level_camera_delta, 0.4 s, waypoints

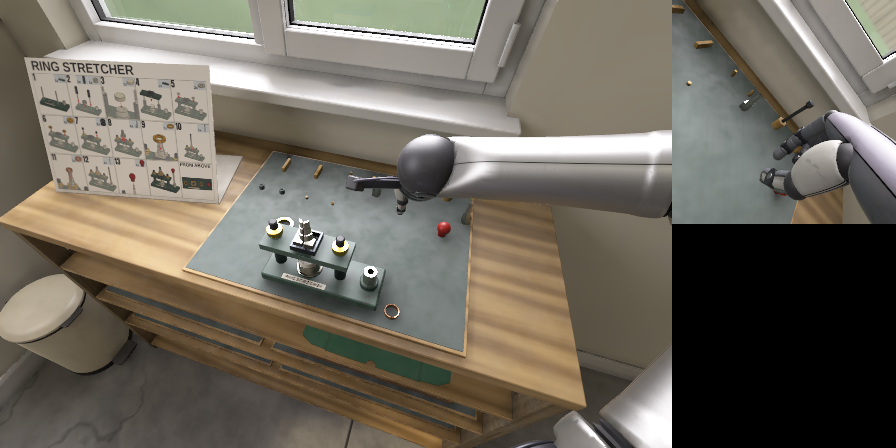R 116 393 396, -1 100 8, 27 -7 96, 6, tips 12 26 105, 13 53 105, 5 37 62, -8 34 55. Base. Head -12 49. Camera 1337, 0 75 66, 100 0 0

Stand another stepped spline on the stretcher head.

R624535553493563500499t500499500i500500500m500500500r500500500 B500500500
